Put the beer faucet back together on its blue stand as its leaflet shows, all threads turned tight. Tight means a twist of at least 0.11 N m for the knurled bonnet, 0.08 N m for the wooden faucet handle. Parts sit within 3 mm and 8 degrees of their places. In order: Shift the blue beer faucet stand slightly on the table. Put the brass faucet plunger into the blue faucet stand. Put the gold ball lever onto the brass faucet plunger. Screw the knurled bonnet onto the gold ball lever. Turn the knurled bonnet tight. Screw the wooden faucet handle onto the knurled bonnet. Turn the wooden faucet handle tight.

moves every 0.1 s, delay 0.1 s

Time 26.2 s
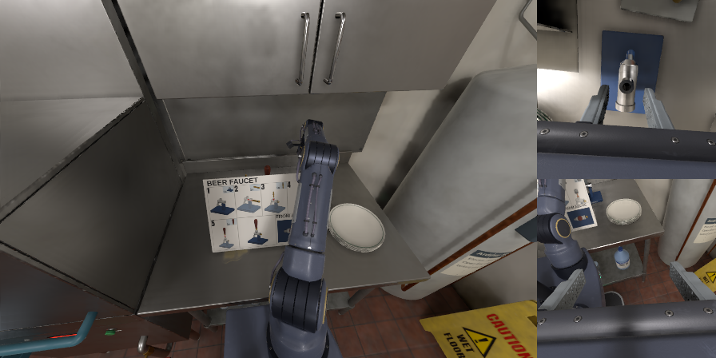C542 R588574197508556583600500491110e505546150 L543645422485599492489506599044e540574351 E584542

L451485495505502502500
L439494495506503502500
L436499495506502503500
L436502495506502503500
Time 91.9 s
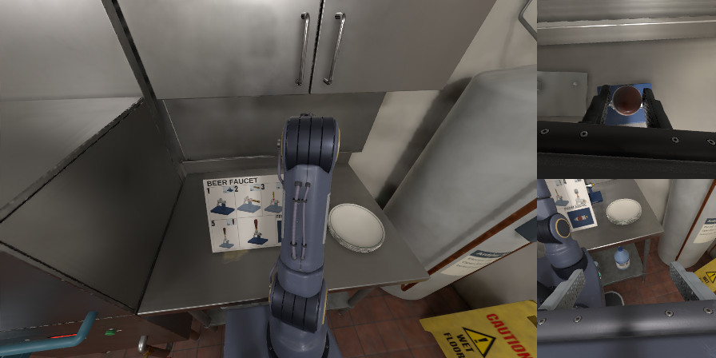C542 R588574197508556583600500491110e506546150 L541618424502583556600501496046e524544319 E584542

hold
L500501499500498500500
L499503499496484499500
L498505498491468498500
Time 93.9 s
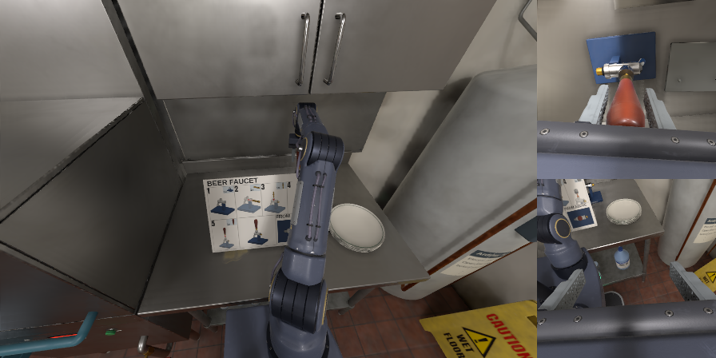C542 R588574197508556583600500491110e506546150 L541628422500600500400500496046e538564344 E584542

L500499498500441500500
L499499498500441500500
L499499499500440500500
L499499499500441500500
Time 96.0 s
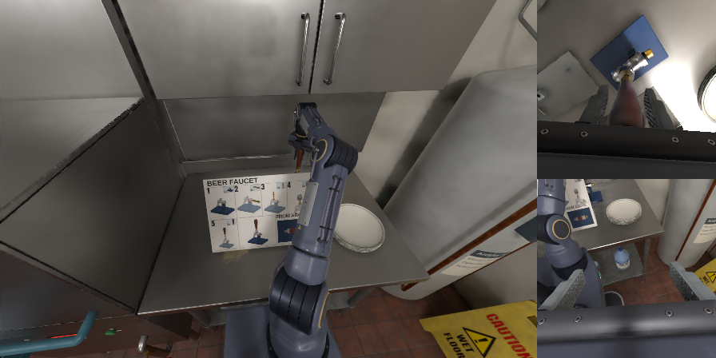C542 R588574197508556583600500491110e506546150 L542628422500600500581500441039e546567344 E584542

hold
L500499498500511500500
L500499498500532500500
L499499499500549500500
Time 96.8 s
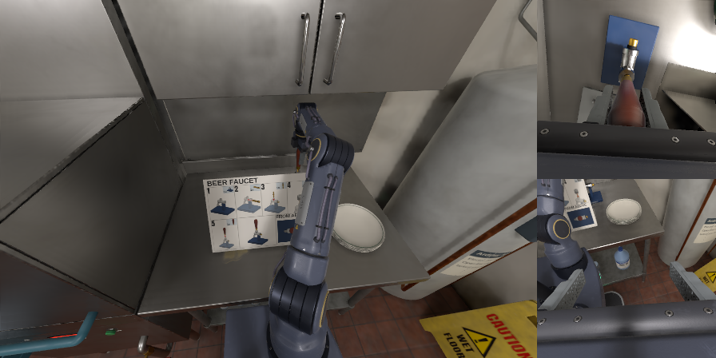C542 R588574197508556583600500491110e506546150 L542628422500600500514500401034e543566343 E584542

L499499499500556500500
L499499499500557500500
L499499499500556500500
L499499499500557500500
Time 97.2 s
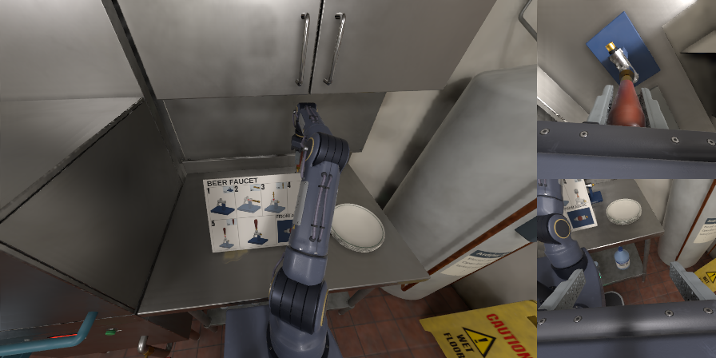C542 R588574197508556583600500491110e506546150 L542628422500600500436500423034e540565344 E584542

L500499499500557500500
L500499499500557500500
L500499499500556500500
L499499499500556500500
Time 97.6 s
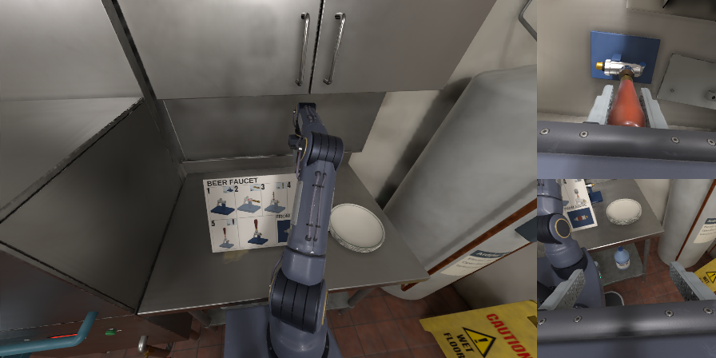C542 R588574197508556583600500491110e506546150 L542628422500600500400500496034e538564344 E584542

L499499499501557500500
L499499499501557500500
L500499499500558500500
L500499499500558500500
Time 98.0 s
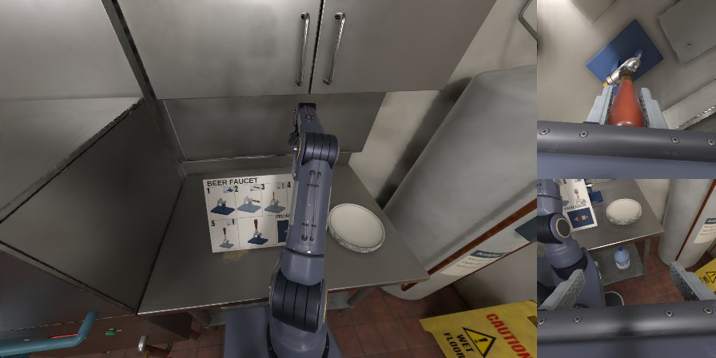C542 R588574197508556583600500491110e506546150 L542628422500600500428500570034e535564344 E584542

L500499499500557500500
L500499499501557500500
L500499499500556500500
L500499499500557500500
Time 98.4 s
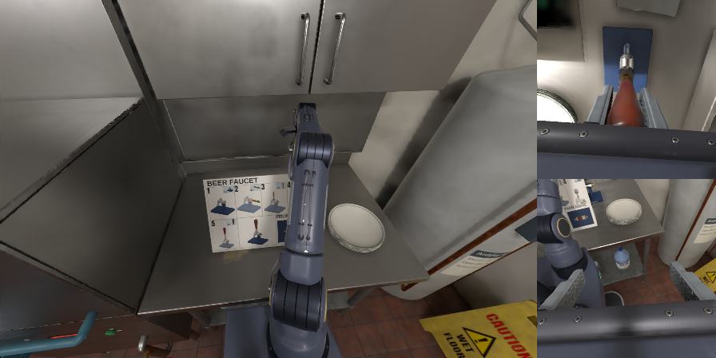C542 R588574197508556583600500491110e506546150 L542628422500600500503500600034e532564344 E584542

L499499499500557499500
L499499499500547499500
L500499499500526500500
hold
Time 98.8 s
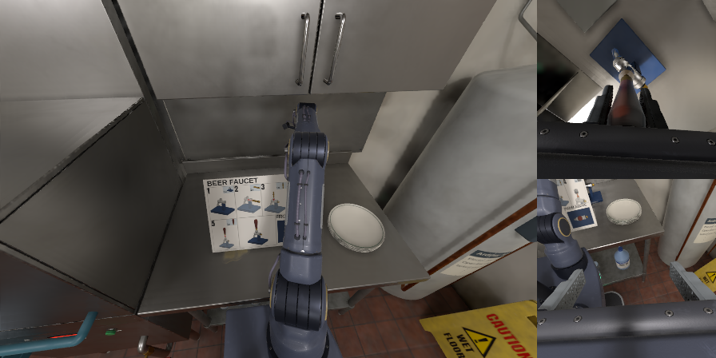C542 R588574197508556583600500491110e506546150 L541628422500600500572500569034e530564345 E584542

hold
hold
L499499499501500499512
hold
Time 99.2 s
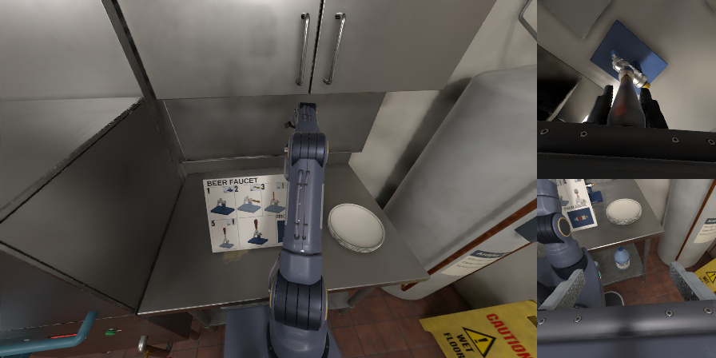C542 R588574197508556583600500491110e506546150 L542628422500600500577501564034e530564345 E584542

L500499499500500500500
hold
L500499499500489500500
L499499499500466500500
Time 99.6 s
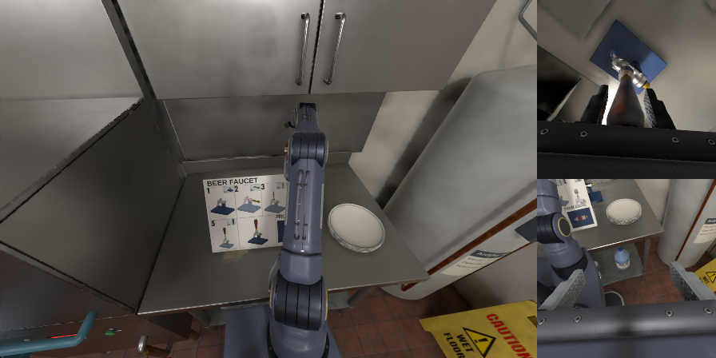C542 R588574197508556583600500491110e506546150 L542628422500600500576500565046e530564345 E584542

L499499498500448500500
L500499498500441500500
L500499499500440500500
L500499499500440500500
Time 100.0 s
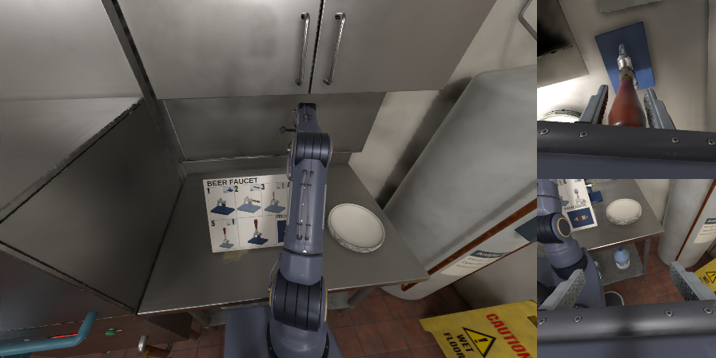C542 R588574197508556583600500491110e506546150 L542628422500600500513500599046e532564344 E584542

L499499499500440500500
L500499499500440500500
L500499499500441500500
L500499499500440500500
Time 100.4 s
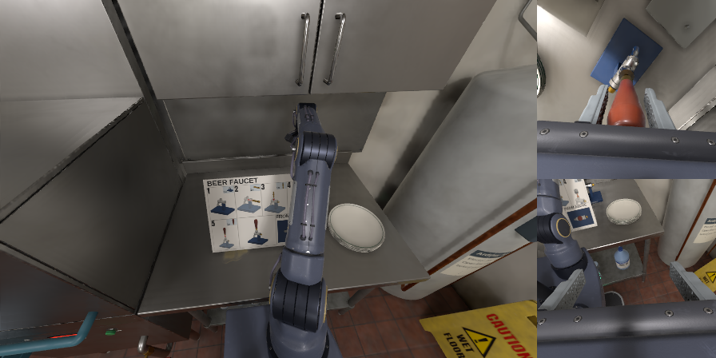C542 R588574197508556583600500491110e506546150 L542628422500600500432500574046e534564344 E584542

L499499499500441500500
L499499499500440500500
L499499499500440500500
L500499498500441500500
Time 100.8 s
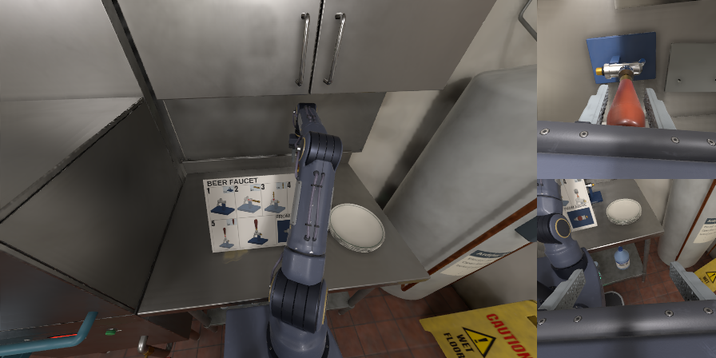C542 R588574197508556583600500491110e506546150 L541628422500600500400500496046e537564344 E584542

L500499498500441500500
L500499499500441500500
L499499499500439500500
L499499499500441500500
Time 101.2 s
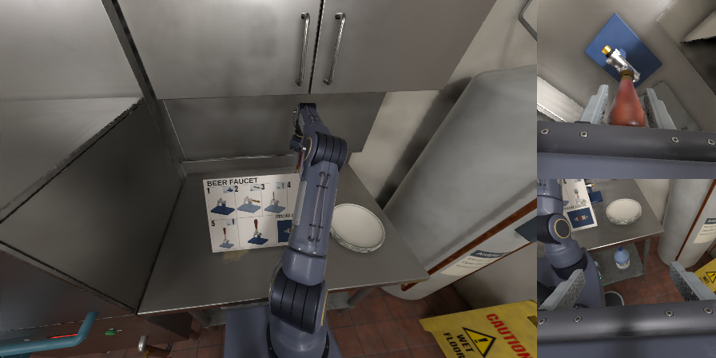C542 R588574197508556583600500491110e506546150 L542628422500600500438500421046e540565344 E584542

L499499499500441500500
L500499499501441500500
L500499499501440500500
L500499499500440500500
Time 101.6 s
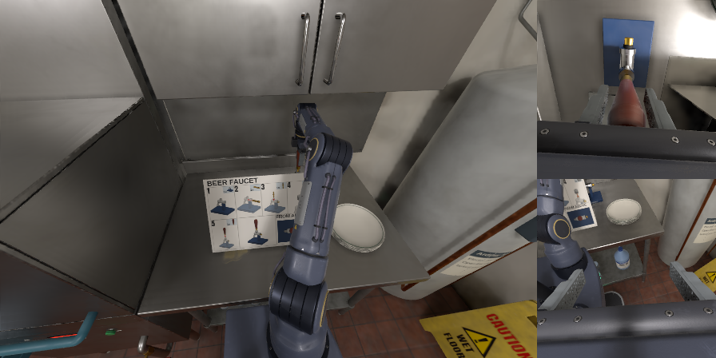C542 R588574197508556583600500491110e506546150 L542628422500600500519500402046e543566343 E584542

L499499499500451500460
L499499499500474500460
L499499499500492500460
hold
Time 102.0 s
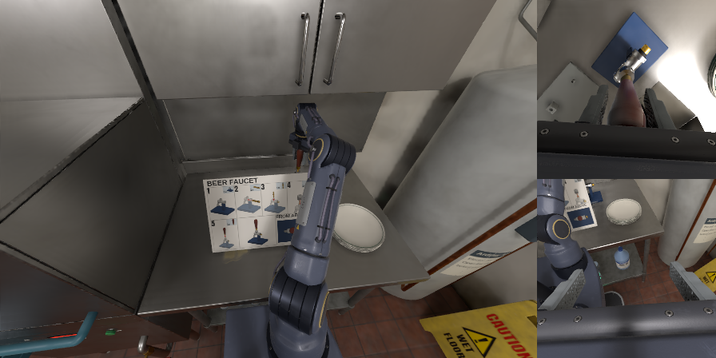C542 R588574197508556583600500491110e505546150 L542628422500600500569500427044e545566343 E584542

L500499499500500500464
hold
L500499499500511500500
L499499499500532500500
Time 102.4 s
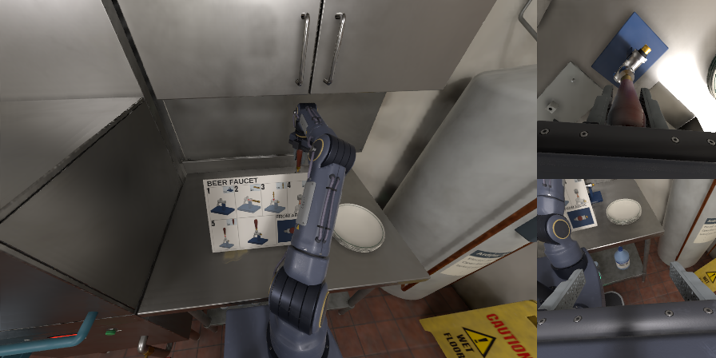C542 R588574197508556583600500491110e506546150 L542628422500600500568500426034e545567344 E584542

L499499499500549499500
L499499499500556499500
L500499498500557500500
L500499498500556500500
